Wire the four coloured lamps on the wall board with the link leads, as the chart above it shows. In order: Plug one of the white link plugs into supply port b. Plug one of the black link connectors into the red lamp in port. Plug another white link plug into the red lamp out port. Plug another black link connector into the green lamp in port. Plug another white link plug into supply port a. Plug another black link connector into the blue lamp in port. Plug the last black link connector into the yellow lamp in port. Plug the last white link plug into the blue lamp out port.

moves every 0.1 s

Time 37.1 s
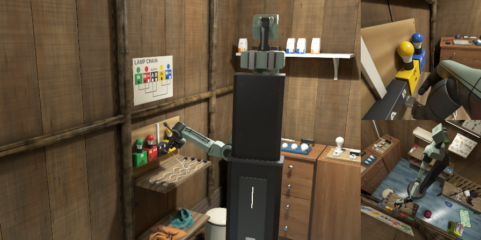C513 R481673813449580532554501584015t519533648i520581650m508552587r487548577e570653729

R521491500504489489500t501500501r500500502
R519495503505488488500
R518496505505487488500t501500500
R518496506505487487500
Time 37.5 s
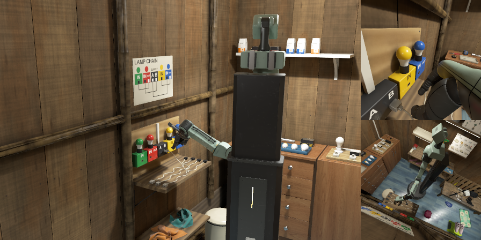C513 R489670814457585529540489591015t519532649i520580650m508552589r487548579e577656727

R517497508505487487500
R515499510505487488500
R514500512505488488500
R513500513505488488500
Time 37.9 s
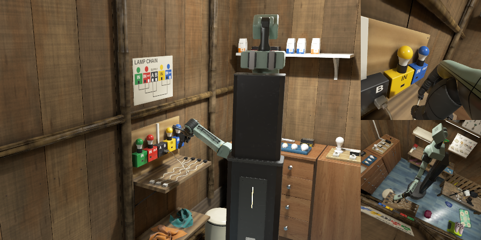C513 R498670818470591529514475596015t519533648i520580650m508552589r487548579e581657727

R512501514504487488500
R512502515505487488500
R511502516505487488500
R511502516505487488500
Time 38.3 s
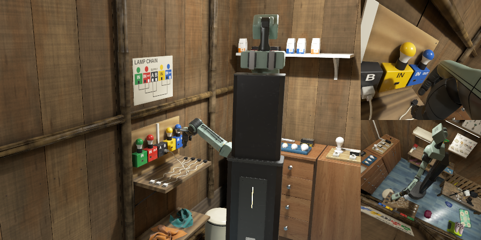C513 R503670824480593530493468595015t519533648i520580650m508552589r487548579e583657728

R511502517505487488500
R510504517505487488500
R509504517505487488500
R508506516505488488500
